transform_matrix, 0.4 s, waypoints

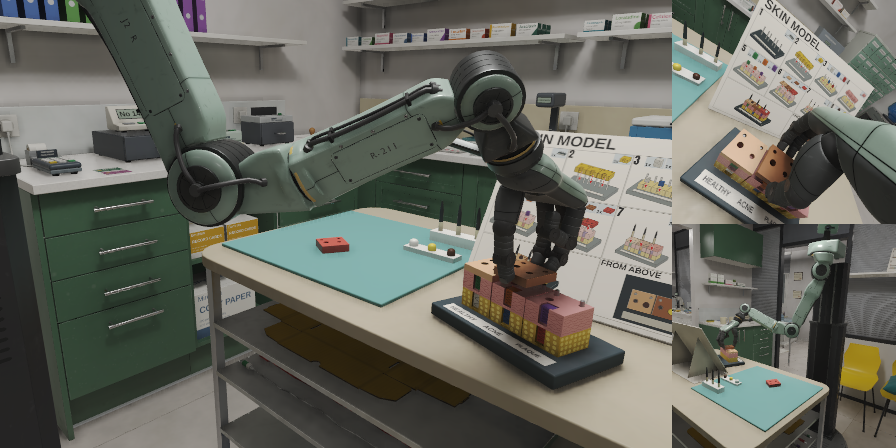R 438 -437 111, 2 0 -100, 95 -31 2, 52, tips 20 16 149, 31 88 150, 8 87 150, -14 51 67. Base. Camera -218 -681 347, 71 65 -27, 67 -74 1
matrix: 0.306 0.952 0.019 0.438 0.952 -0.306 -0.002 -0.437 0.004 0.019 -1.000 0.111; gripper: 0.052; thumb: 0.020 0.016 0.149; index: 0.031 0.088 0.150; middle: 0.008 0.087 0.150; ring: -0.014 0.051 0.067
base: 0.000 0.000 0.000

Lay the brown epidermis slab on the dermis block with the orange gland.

matrix: 0.307 0.952 0.020 0.438 0.952 -0.307 -0.002 -0.438 0.004 0.019 -1.000 0.100; gripper: 0.037; thumb: 0.020 0.026 0.148; index: 0.031 0.083 0.149; middle: 0.008 0.081 0.149
